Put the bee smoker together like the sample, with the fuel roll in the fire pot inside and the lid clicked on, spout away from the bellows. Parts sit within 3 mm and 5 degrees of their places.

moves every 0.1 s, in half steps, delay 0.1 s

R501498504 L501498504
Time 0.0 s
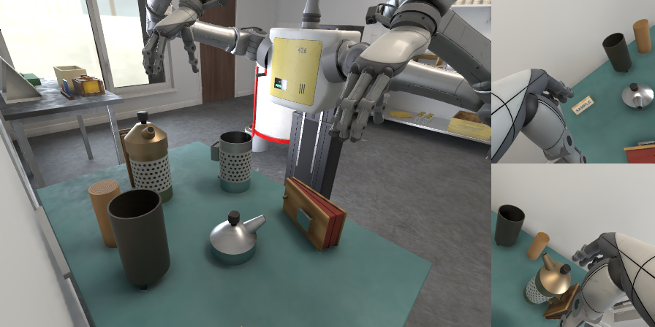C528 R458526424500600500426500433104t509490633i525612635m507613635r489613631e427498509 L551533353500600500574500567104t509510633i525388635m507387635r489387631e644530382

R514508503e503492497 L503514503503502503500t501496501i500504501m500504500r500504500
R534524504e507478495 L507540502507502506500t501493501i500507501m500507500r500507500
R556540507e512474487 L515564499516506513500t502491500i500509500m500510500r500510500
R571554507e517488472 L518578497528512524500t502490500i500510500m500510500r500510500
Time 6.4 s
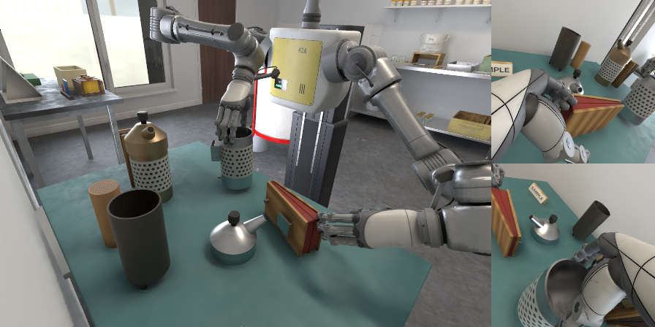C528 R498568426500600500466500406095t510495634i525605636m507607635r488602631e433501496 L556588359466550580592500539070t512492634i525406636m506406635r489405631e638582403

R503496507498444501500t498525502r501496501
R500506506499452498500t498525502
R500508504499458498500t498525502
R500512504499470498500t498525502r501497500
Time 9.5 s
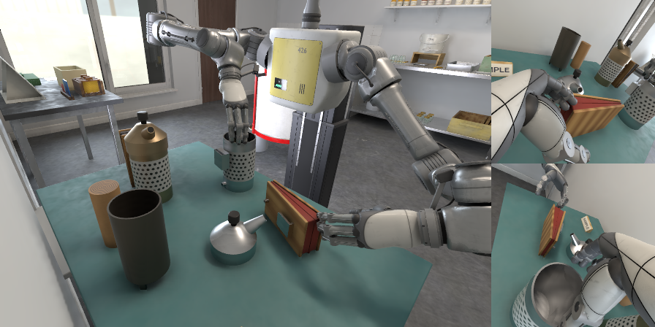C528 R499567427500600500520500402101t509491633i525607636m507610635r489605631e426505507 L556588359466550580592500539070t512492634i525406636m506406635r489405631e637582403

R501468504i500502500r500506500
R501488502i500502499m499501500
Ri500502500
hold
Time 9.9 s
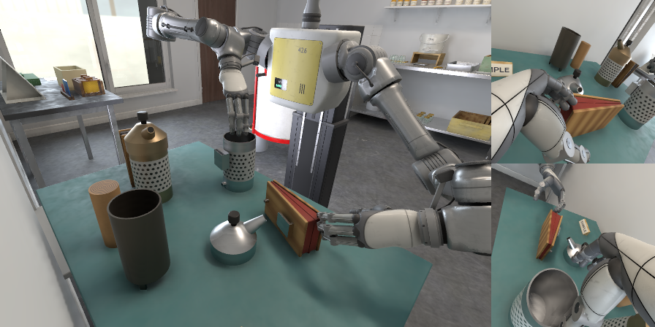C528 R499562427500600500520500402101t509492633i525608636m507611635r489611632e427501508 L556588359466550580592500539070t512492634i525406636m506406635r489405631e638582403

R495498508 L498494501
R474494521499504498500 L488484485
R449492534499510498500 L472476472500498500500
R426490547500520500500 L454486470
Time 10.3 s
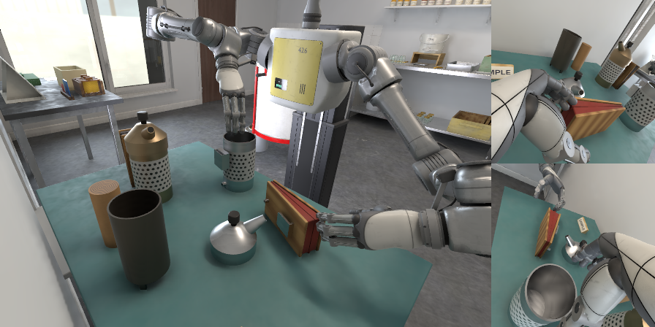C528 R495561430501600500518500402103t509492633i525611635m506611635r489611631e425501511 L554586356466550580592500539070t512492634i525406636m506406635r489405631e636581402

R413486557500530500500 L447500478500498500500
R408484561500538500500 L457512499
R406484563501542502500 L475516518498498501500
R406482563501544502500 L489510517
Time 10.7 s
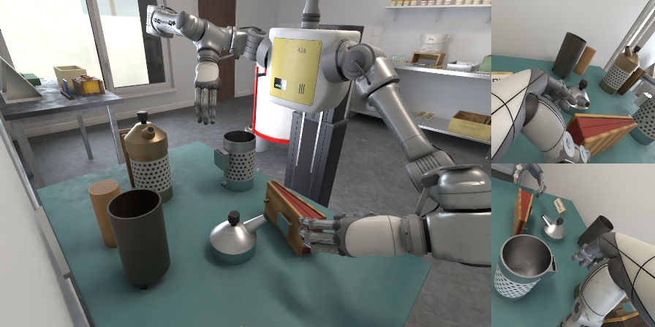C528 R475559442501600499494499400103t509492633i525611635m506611635r489611631e420498530 L544587353465549580592500540070t512492634i525406636m506406635r489405631e628581397

R406484562503542501500e497478589
R412486557503536501500
R422488549500528500500
R438490541500516500500
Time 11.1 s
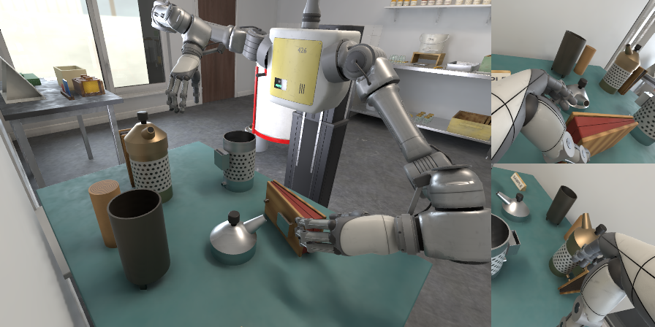C528 R454555455501600499464499407103t509492633i525611635m506611635r489611631e419494555 L544588355464550579591501541070t512492634i525406636m506406635r489405631e628582398

R456492532501508502500
R477494517 L501498504
hold
hold
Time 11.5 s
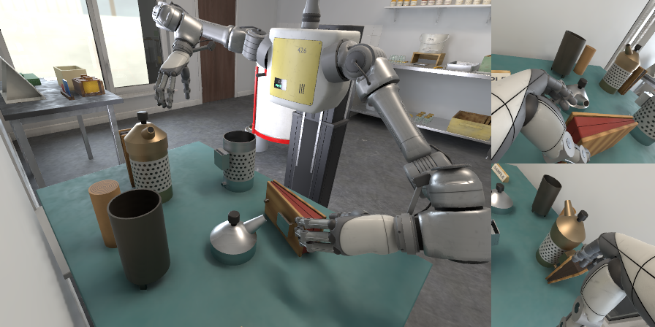C528 R448554459500600499461499408103t509492633i525611635m506611635r489611631e420494561 L544588355464550579591501541070t512492634i525406636m506406635r489405631e629582398

hold
hold
L500498504t500502500i500499500
L494506517499500498500t500498500i500503500m500504500r500504500
L487514528i500504500m500505500r500505500
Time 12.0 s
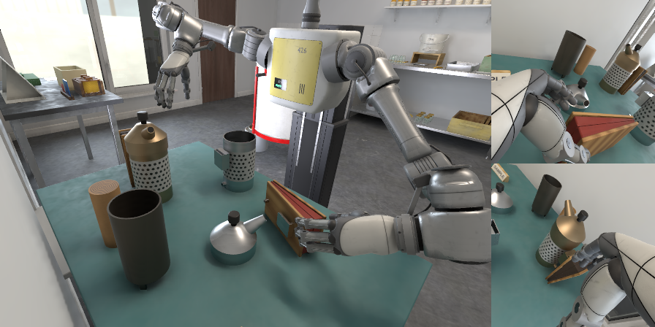C528 R448554459500600500461500408103t509492633i525611635m506611635r489611631e420494561 L544588355464550579591501541070t511493634i525406636m506406635r489405631e629582398

L488514530m500505500r500505500
L490512525t500498500i500504500m500505500r500505500
L492508518t500498500i500504500m500505500r500505500
L496504512i500505500m500505500r500505500
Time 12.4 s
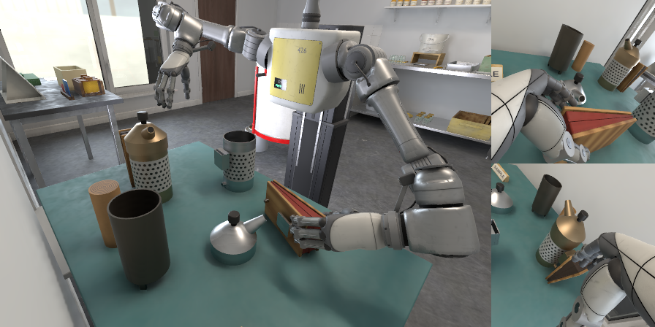C528 R448554459500600500461500408103t509492633i525611635m506611635r489611631e420494561 L541592360465550579591500541063t512490634i525410636m506412635r489411631e629585401

Lt500497500i500505500m500505500r500505500
Li500505500m500505500r500505500
Lt501497500i500505500m500499500r500505500
Lt501496500i500506500m500498500r500505500
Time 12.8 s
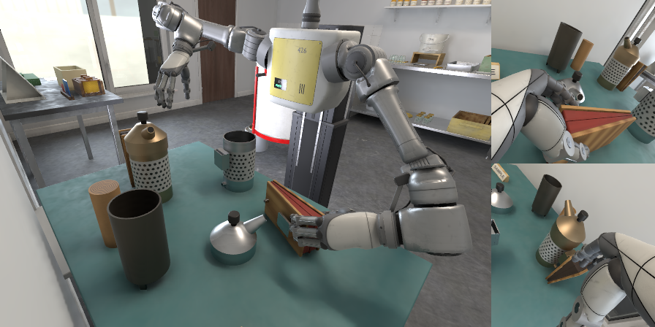C528 R448554459500600500461500408103t509492633i525611635m506611635r489611631e420494561 L541592361465550579591500541054t512488634i525417636m506418636r489417631e630586402

Lt501496500i500506500r500505500
Lt500499500i500501500m500501500
Lt501483498i499508498m500506499
Lt503467493i499516496m500510498r500504499
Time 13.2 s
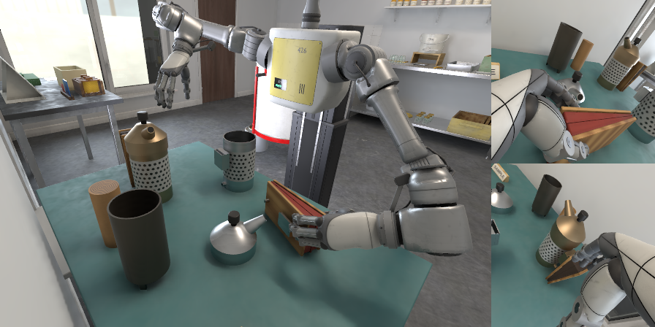C528 R448554459500600500461500408103t509492633i525611635m506611635r489611631e420494561 L541592361465550579591500541052t512487634i525421636m506416636r489422632e630586402

Lt504457487i498523493m500512496r500506498
Lt504460488m500509497r500507498
L499494503t504458487i498526492m500512497
L499476503t504458487
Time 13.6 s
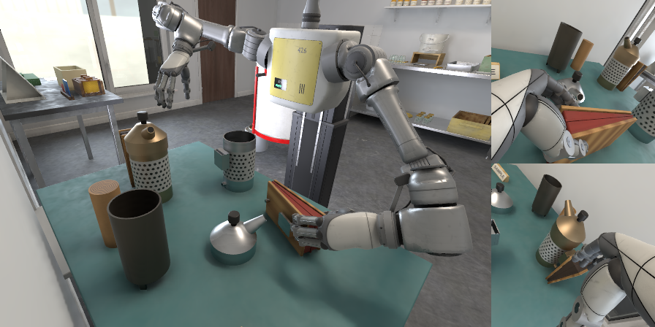C528 R448554459500600500461500408103t509492633i525611635m506611635r489611631e420494561 L541592361465550579591500541045t513482634i525421635m507421635r489421631e630586402

L495452504500502500500t504458487
L489432504492516497500t504458487
L479422508483534494500t504458487
L469422510476546494500t504458487
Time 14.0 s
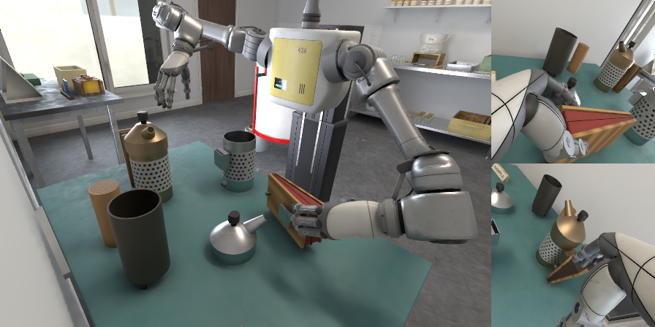C528 R448554459500600500461500408103t509492633i525611635m506611635r489611631e420494561 L540584362469553579593500536045t513482634i525421635m507421635r489421631e629582398

L464428512473552495500t504458487
L458434514471554498500t504458487e434418427
L455440517471554502500t504458487e446402431
L457446521472554504500t504458487e449398438
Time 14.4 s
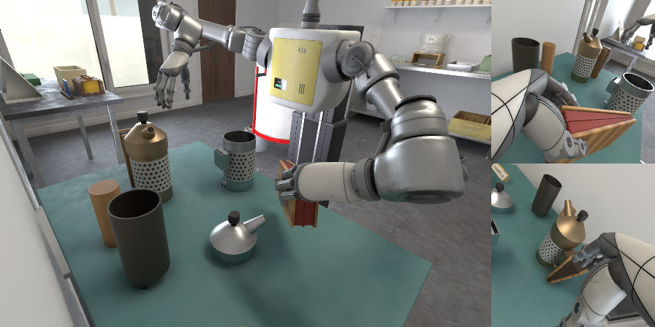C528 R448554459500600500461500408103t509492633i525611635m506611635r489611631e420494561 L533570363501568573600500499045t513482634i525421635m507421635r489421631e616567382

L455454522472554506500t504458487e443406451
L453460522474552510500t504458487e440414461
L453464522473552514500t504458487e439422470
L454468524474552516500t504458487e439428476
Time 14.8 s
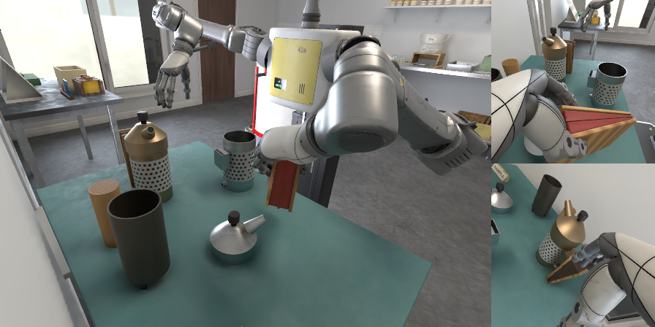C528 R448554459500600500461500408103t509492633i525611635m506611635r489611631e420493561 L523560367525584548589500454045t513482634i525421635m507421635r489421631e602542370

L454470526477554517500t504458487e438436483
L456474525480554520500t504458487e438450489
L456478525483552522500t504458487e442458494
L457482527483552523500t504458487e443460496
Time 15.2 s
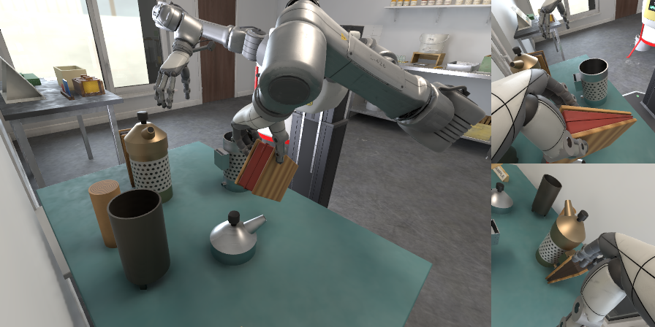C528 R448554459500600500461500408103t509492633i525611635m506611635r489611631e420493561 L514556370528593525567500426045t513482634i525421635m507421635r489421631e593532367

L459482526486554525500t503458487e446464499
L459484526489554528500t503458487e453464501
L459488526492554529500t503458487e456464502
L459492526494552528500t503458487e455480504
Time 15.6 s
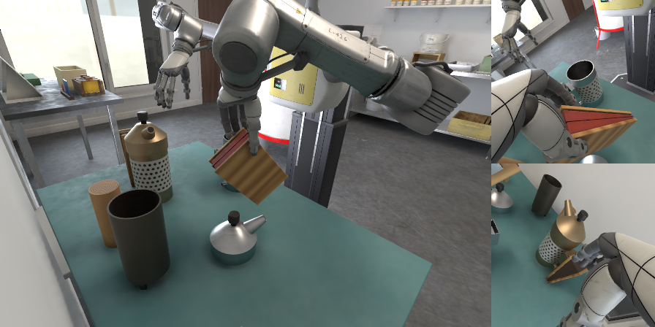C528 R448554459500600500461500408103t509492633i525611635m506611635r489611631e420493561 L504553375515599505532500405045t513482634i525421635m507421635r489421631e582524367

L459492526498554529500t503458487e455486506
L459494526501554530500t503458487e452490508
L459498526502554529500t503458487e455484506
L458500529506552528500t503458487e450492510
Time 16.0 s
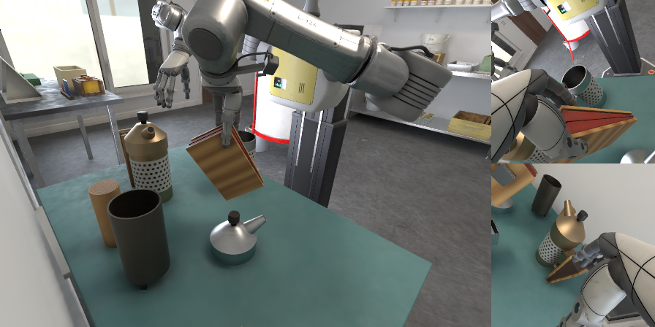C528 R448554459500600500461500408103t509492633i525611635m506611635r489611631e420493561 L494552380495600501491500400045t513482634i525421635m507421635r489421631e573519368

Re499502498 L458502531509552529500t503458487e449490513
L458508535511554528500t503458487e449498511
L459510539512554525500t503458487e444498515
L466518545516554524500t503458486e443504519
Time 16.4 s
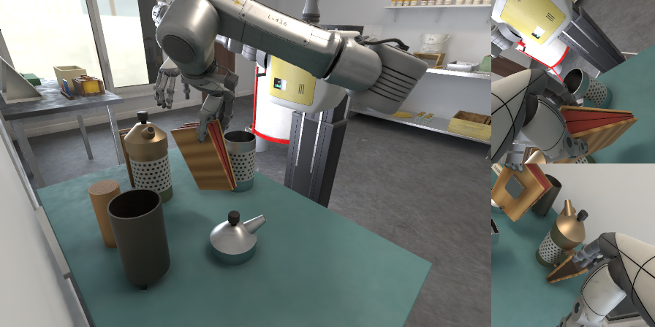C528 R448554459500600500461500408103t509492633i525611635m506611635r489611631e420493561 L483553387476596513452500412045t513482634i525421635m507421635r489421631e564517370

L475524552519552521500t503458486e453504516
L495526555517544517500t503458487m499512496e472512511
L515524556514534514500t503458487e494522502
Re499502496 L530522544507520508500t503458487
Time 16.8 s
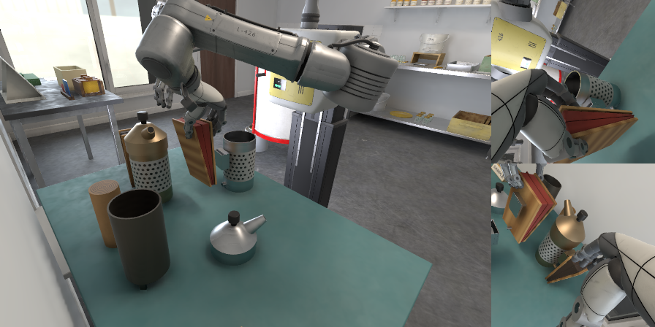C528 R448554459500600500461500408103t509492633i525611635m506611635r489611631e420494561 L478559400471588537421500439045t513482634i525421635m507421635r489421631e556520373

L533514530t503458487
L523504517t503458487
Lt503458487
Lt503458487
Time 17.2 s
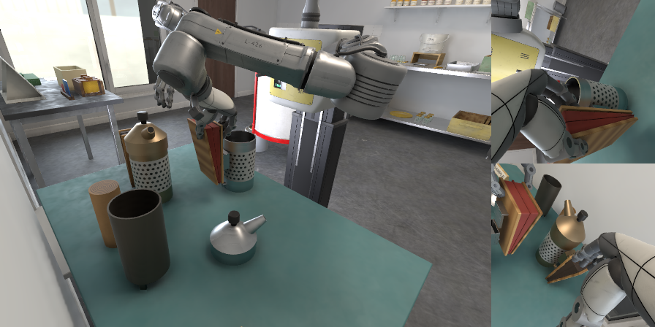C528 R448554459500600500461500408103t509492633i525611635m506611635r489611631e420493561 L483562406472587540418499443045t513482634i525421635m506421635r489421631e559521371

L500496500502500499500t503458487
Lt503458487
Lt503458487
Lt503458487
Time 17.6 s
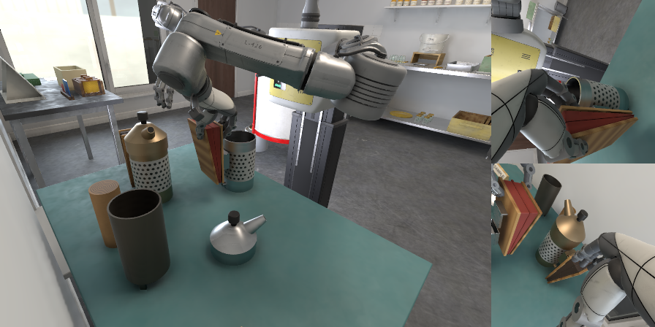C528 R448554459500600500461500408103t509492633i525611635m506611635r489611631e420493561 L483562406472587541418500443045t513482634i525421635m506421635r489421631e559521371

L503498501t503458487
Lt503458487
L504500500t503458487
Lt503458487
Lt503458487
Lt503458487
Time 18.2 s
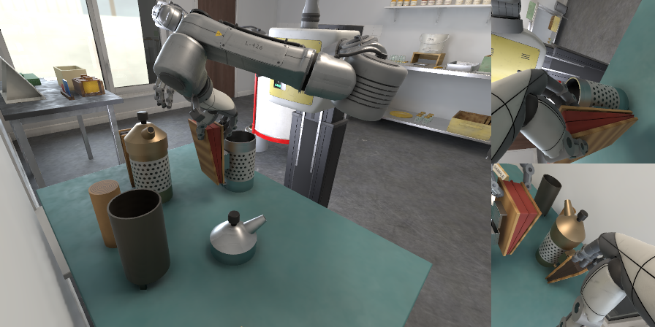C528 R448554459500600500461500408103t509492633i525611635m506611635r489611631e420493561 L483562406472587541418500443045t513482634i525421635m506421635r489421631e559521371

Lt503458487
L503502501501500502500t503458487
L507508502503500503500t503458487
L507516502503502503500t503458487
L507524502t503458487
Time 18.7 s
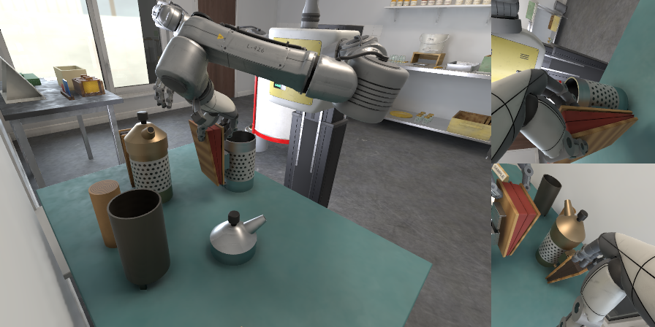C528 R448554459500600500461500408103t509492633i525611635m506611635r489611631e420493561 L483564406471586542418500443045t513482634i525421635m506421635r489421631e560522371

L503528501t502458487
L503528501t502458487
L503528501t502458487
L503528501t502458487
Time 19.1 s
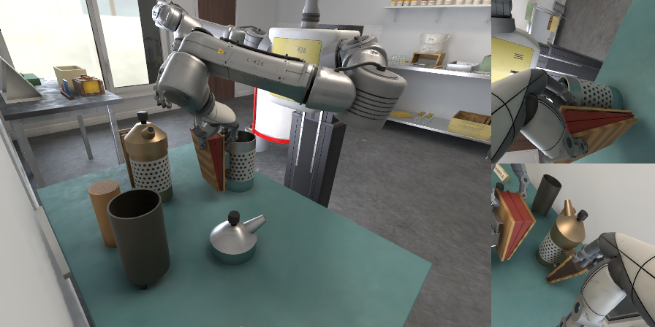C528 R448554459500600500461500408103t509492633i525611635m506611635r489611631e420493561 L484570406471586543417500444045t513482634i525421635m506421635r489421631e561526371

L503526501t502458487
L503522501t502458487
L503514501t502458487i497526492
Lt502458487
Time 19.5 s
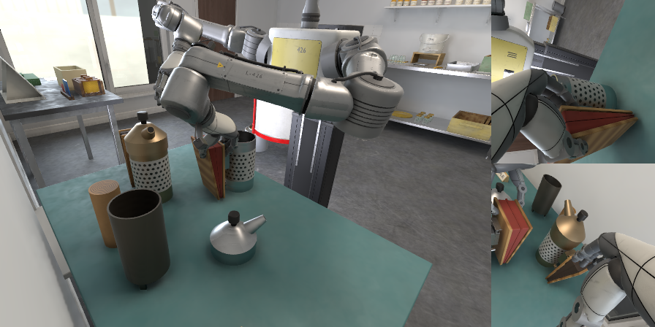C528 R448554459500600500461500408103t509492633i525611635m506611635r489611631e420493561 L484576406471586543417500444045t513482634i525421635m506421635r489421631e561530372

Lt502458487
Lt502458487
Lt502458487
L501498502t500478496i499514497m500506498r500504499
Lt500501500i500501500m500501500r500501500
Li500499500m500499500r500499500
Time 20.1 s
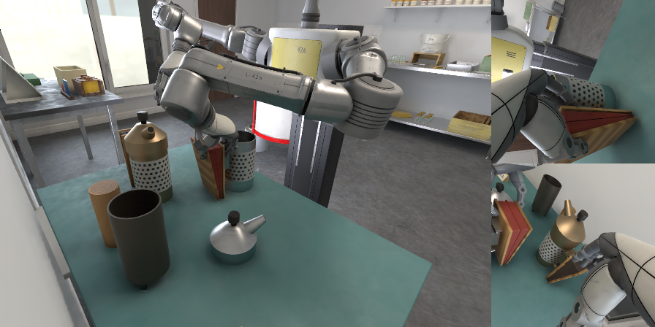C528 R448554459500600500461500408103t509492633i525611635m506611635r489611631e420493561 L484577406471586543417500444046t513483634i525421636m506421635r489421631e561530372

hold
Lt500499500i500499500m500499500r500498500
Li500499500m500499500
Lt499503500i500495500m500495500r500495500
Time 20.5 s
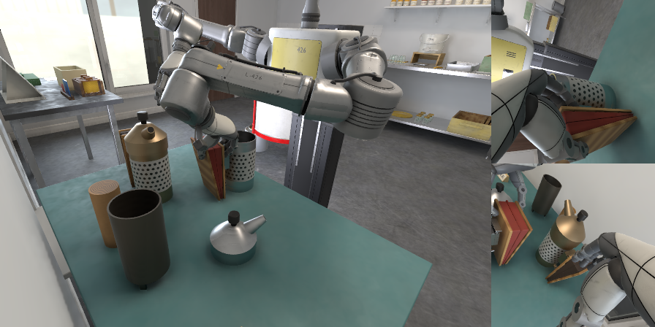C528 R448554459500600500461500408103t509492633i525611635m506611635r489611631e420493561 L484577406471586543417500444051t513485634i525419636m506419635r489419632e561530372

Lt499505500i500491500m500491500r500492500
Lt499506500i500490500m500490500r500490500
Lt500503500i500494500m500495500
Lt500500499i500498500r500497500
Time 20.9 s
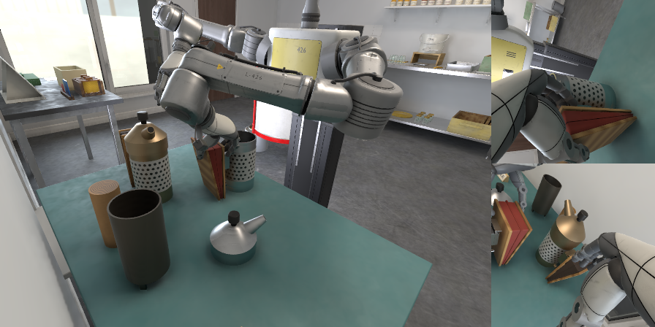C528 R448554459500600500461500408103t509492633i525611635m506611635r489611631e420493561 L484577406471586543417500444066t512491634i525409636m506409635r489409632e561530372

Lt500499500
L507490495
L512472487
L515452484
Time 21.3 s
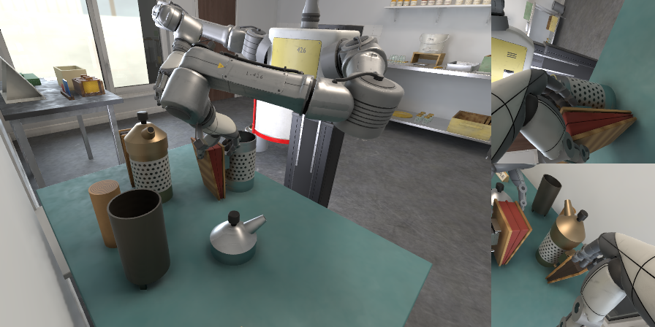C528 R448554459500600500461500408103t509492633i525611635m506611635r489611631e420493561 L484575405471586543417500444065t512490634i525408636m506409635r489408632e561530372

L516440481
L514436482
L512438487e503464497
L510456492
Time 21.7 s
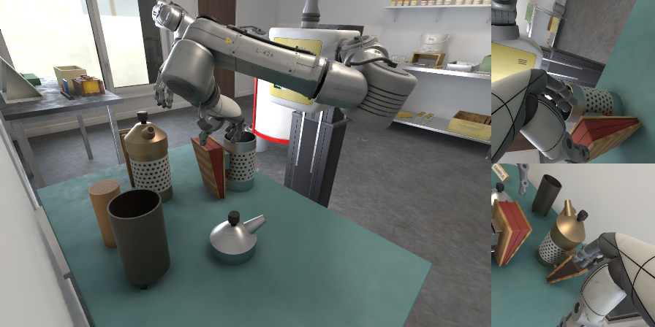C528 R448554459500600500461500408103t509492633i525611635m506611635r489611631e420493561 L487563401471586543417500444065t512490634i525408636m506409635r489408632e564524370

L506480498
hold
hold
hold
L503498501t500502500i499497500m500505499r500501500
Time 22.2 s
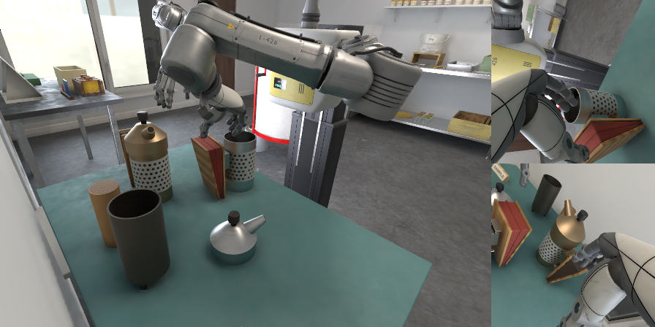C528 R448554459500600500461500408103t509492633i525611635m506611635r489611631e420493561 L488559400471586543417500444065t512490634i525408636m506409635r489408632e564520370

Lt499508501i497490501m499523489r499517495
Lt498515500i494484500m499537469r499542475
Lt497517499i493486499m500534454r500544454
Lt498512498i495491498m501519464r503527452
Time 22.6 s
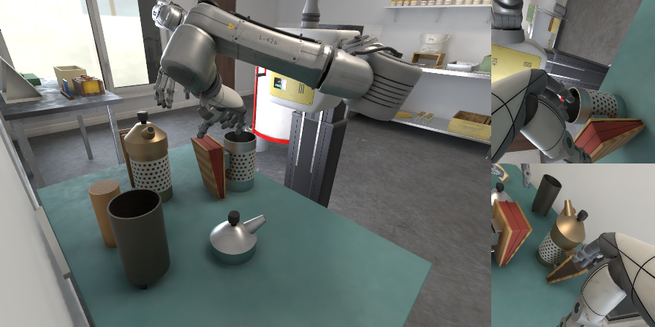C528 R448554459500600500461500408103t509492633i525611635m506611635r489611631e420493561 L488559400471586543417500444067t510502635i520394636m505442613r486442615e564520370

hold
Li499498499m501502492
Lm500500494r500500494
L499498498500498500500r500499495
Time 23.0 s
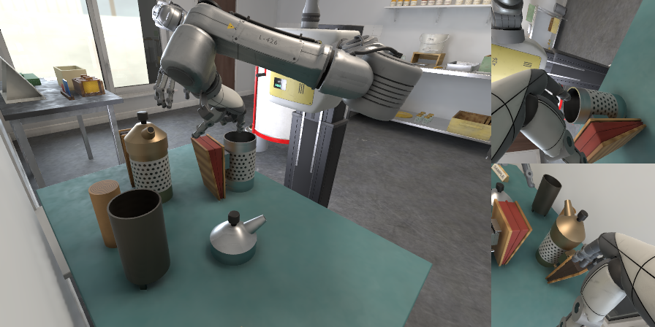C528 R448554459500600500461500408103t509492633i525611635m506611635r489611631e420493561 L488559400471586543417500444073t509510633i516390635m507453583r489458576e564520370

L490496478500494500500t500499500m500500498
L480494458497486499500i500497499
L474494450493470494500
L473492446490454491500
